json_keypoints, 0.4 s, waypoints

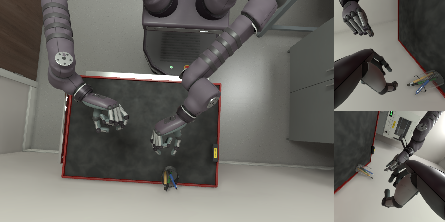R 732 -244 235, 92 24 -31, -24 97 4, 9, tips 16 24 121, 16 61 123, 7 35 80, -9 32 70, -22 32 62. L 786 -59 210, 88 0 -47, -1 100 -2, 18, tips 15 -18 140, 14 -66 141, 7 -35 80, -9 -32 70, -22 -31 63. Camera 718 -56 1011, -9 -1 -100, -6 100 -1
{"right": {"points": [621.4, -273.5, 272.4, 735.2, -258.3, 234.5, 728.1, -230.0, 235.8], "thumb": [15.7, 23.8, 121.3], "index": [16.0, 61.0, 123.0], "middle": [6.8, 35.0, 79.7], "ring": [-9.0, 32.1, 69.8], "little": [-22.3, 31.8, 62.2]}, "left": {"points": [680.5, -59.3, 266.7, 786.0, -40.6, 209.4, 786.4, -78.1, 210.3], "thumb": [14.7, -18.0, 139.8], "index": [14.4, -65.6, 140.7], "middle": [6.9, -35.3, 79.7], "ring": [-8.8, -32.0, 70.0], "little": [-22.2, -31.4, 62.7]}}

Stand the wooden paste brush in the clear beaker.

{"done": true}
